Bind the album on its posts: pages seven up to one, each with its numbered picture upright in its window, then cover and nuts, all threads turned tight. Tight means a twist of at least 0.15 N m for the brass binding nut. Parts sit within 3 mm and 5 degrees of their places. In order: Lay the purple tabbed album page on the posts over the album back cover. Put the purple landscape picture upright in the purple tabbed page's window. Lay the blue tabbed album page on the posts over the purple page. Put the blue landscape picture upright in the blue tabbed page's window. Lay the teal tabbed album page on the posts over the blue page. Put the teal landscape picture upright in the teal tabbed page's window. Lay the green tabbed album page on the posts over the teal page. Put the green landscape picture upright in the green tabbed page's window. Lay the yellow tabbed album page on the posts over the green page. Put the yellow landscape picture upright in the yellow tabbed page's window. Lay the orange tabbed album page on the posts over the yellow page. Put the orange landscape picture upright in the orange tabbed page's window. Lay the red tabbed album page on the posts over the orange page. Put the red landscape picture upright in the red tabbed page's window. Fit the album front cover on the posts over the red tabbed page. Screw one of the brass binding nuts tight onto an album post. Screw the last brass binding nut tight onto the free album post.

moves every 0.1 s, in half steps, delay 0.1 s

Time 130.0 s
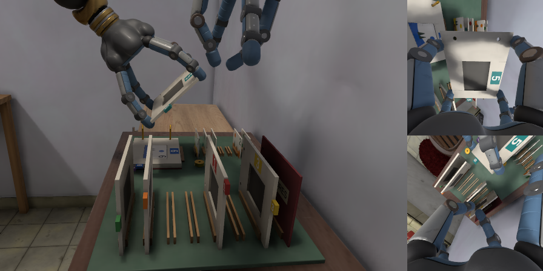C520 R505511373490599499599510512008t500486678i645500659m500514679r354500658e453428289 L476534422562578508546456577186t500607679i597500681m503401680r401502680e428450515

R481528428502500482500 L473542547494500556500
R455534451501500488500 L478554536494500556500
R430540475501500492500e473508453 L483566524492500554500
R412542491e479510466 L486574515493500552500
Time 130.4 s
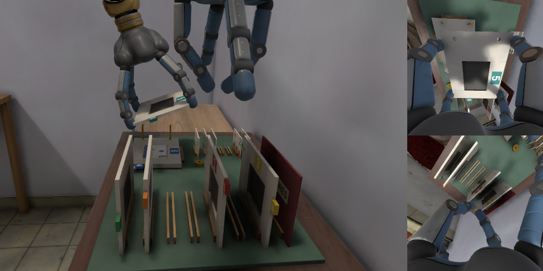C520 R497519361501600500599499512008t500486678i646500657m500514679r354500658e444428273 L470547429525597503559482579186t500607679i597500681m502401680r401502680e422451523

R402544498e485516474 L489568511495500544500
R400544500e485518474 L491558507497500532500i480509502m488522503r524491503
R403544500e490520483 L493538505498500516500
R409544501e493526487 L496520502499500506500
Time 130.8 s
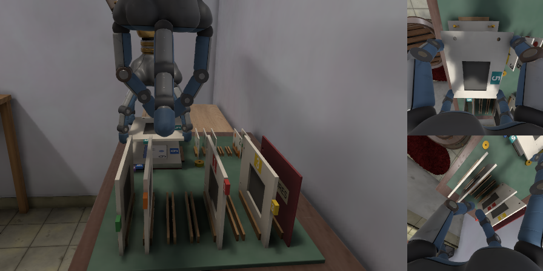C520 R476529360501600500599499512008t500486678i646500657m500514679r354500658e440431266 L467560431500600500561500579186t500607679i597500681m502401680r400503680e423458521

R429544507e500528496 L496506500
R452544513e509530507
R474538515 Li481510502r525490503
R488530515 L500500502
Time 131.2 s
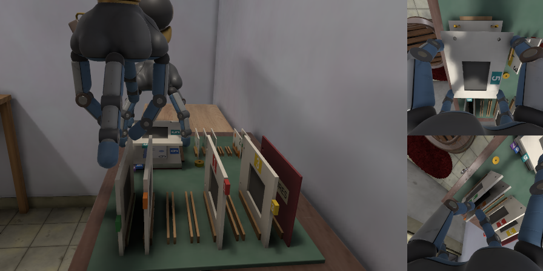C520 R465539362501600500599499512008t500486678i646500657m500514679r354500658e441436266 L467561431500600500561500579186t500607679i597500681m502401680r400502680e423459520

R497520510
R497508506
hold
hold
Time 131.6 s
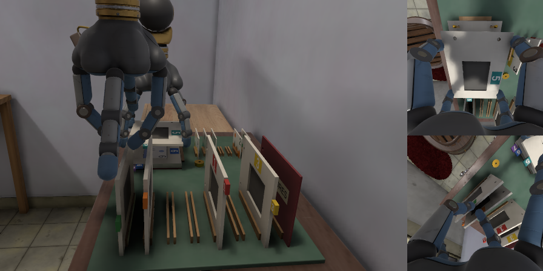C520 R465542364500600500599500512008t500486678i646500657m500514679r354500658e442439267 L467561431500600500561500579186t500607679i597500680m502401680r400502680e423459520

Li481511502m487521502r525489503
hold
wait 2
R498504500 L497498506
R498510500 L495500512500498500500
